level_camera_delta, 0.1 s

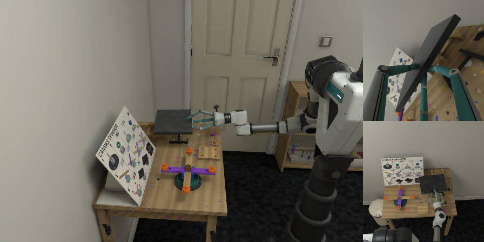R 32 770 1325, -99 11 0, 11 99 0, 6, tips 0 -18 198, 3 4 198, -4 4 198. Base. Camera 900, 0 50 87, 100 0 0

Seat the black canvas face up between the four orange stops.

R522499426500502501539t500531488i464478477m536478478 B500500500
